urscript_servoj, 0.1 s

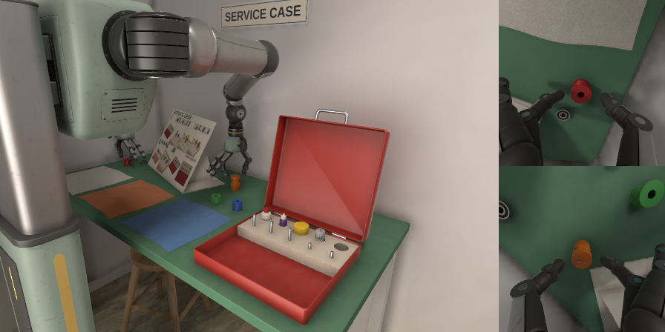R joints 90 1 -115 68 -66 9 5, 574 5 76, 0 0 -100, -90 44 0, 55, tips 0 -37 145, 23 103 129, 0 35 147, -23 103 129. L joints 94 71 -125 75 -60 9 12, 458 597 48, -1 0 -100, -10 99 0, 55, tips 0 37 145, 23 -102 129, 0 -35 146, -23 -102 129. Torso joints 773. Base. Camera -306 -745 481, 75 58 -31, 62 -79 2
servoj([1.5728, 0.0217, -2.0134, 1.1885, -1.1550, 0.1579, 0.0808]) # right
rq_move(144) # right
set_thumb([0.000, -0.037, 0.145]) # right
set_index([0.023, 0.103, 0.129]) # right
set_middle([0.000, 0.035, 0.147]) # right
set_ring([-0.023, 0.103, 0.129]) # right
servoj([1.6325, 1.2332, -2.1862, 1.3072, -1.0417, 0.1534, 0.2120]) # left
rq_move(144) # left
set_thumb([0.000, 0.037, 0.145]) # left
set_index([0.023, -0.102, 0.129]) # left
set_middle([0.000, -0.035, 0.146]) # left
set_ring([-0.023, -0.102, 0.129]) # left
set_torso([0.773])
set_base([0.000, 0.000, 0.0000])

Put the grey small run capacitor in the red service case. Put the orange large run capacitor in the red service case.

servoj([1.5471, 0.0095, -2.0259, 1.1595, -1.1365, 0.1486, 0.0700]) # right
rq_move(143) # right
set_index([0.023, 0.102, 0.129]) # right
set_middle([0.000, 0.036, 0.147]) # right
set_ring([-0.023, 0.102, 0.129]) # right
servoj([1.5912, 1.2188, -2.1827, 1.2873, -1.0006, 0.1580, 0.2251]) # left
set_middle([0.000, -0.036, 0.146]) # left
set_ring([-0.023, -0.102, 0.130]) # left
set_base([0.000, 0.000, 0.0003])
